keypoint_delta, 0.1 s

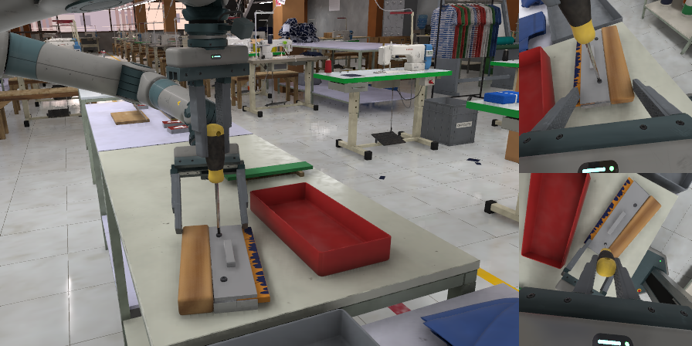R -84 199 753, 0 100 0, -80 0 -59, 31. L -96 353 779, 11 64 -76, -99 1 -13, 111. Base. Camera 389, -1 31 95, 100 2 0

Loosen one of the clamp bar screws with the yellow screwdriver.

R499503497466500490538500512 L500500500505501500496501499 B500500500
